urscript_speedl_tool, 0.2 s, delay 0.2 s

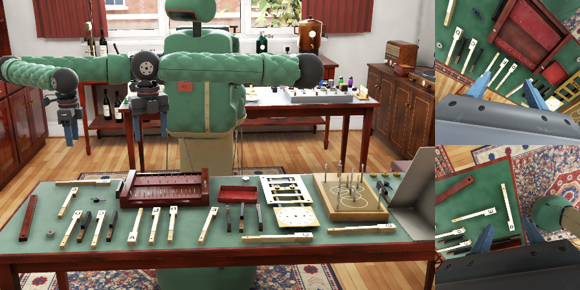R -514 513 1492, 0 100 0, -2 0 100, 60. L -207 432 1294, 0 100 1, 91 -1 41, 70. Base. Camera 1490, 0 34 94, 100 1 0

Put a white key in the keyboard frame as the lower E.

speedl(in_tool([0.000, -0.001, 0.183, 0.00, 0.00, 0.00]), a=5) # right
rq_move(162) # right
speedl(in_tool([-0.174, 0.007, 0.139, -0.02, 0.00, -1.88]), a=5) # left
rq_move(166) # left
set_base([0.000, 0.000, 0.00])
